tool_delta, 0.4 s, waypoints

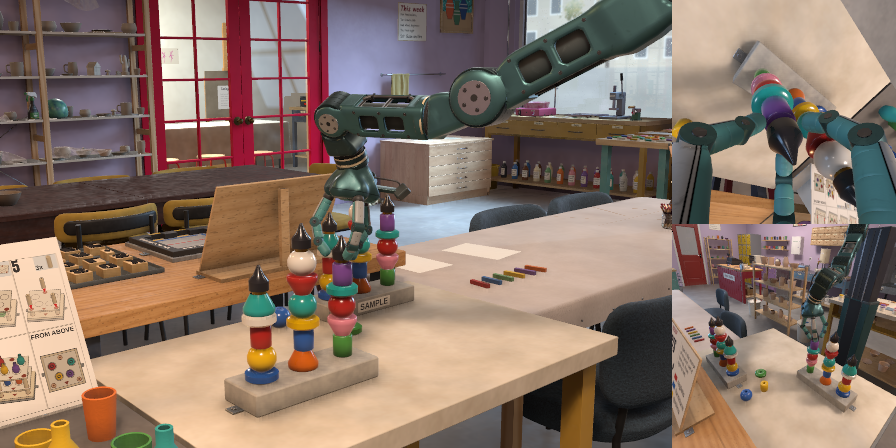R 7 313 1379, -17 96 -21, -63 -27 -73, 41, tips 0 -29 152, 25 15 152, -25 14 152. Base. Camera 549, 0 19 98, 100 1 0

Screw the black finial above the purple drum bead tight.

R500501501501527400500t500500500i500500500m500500500 B500500500
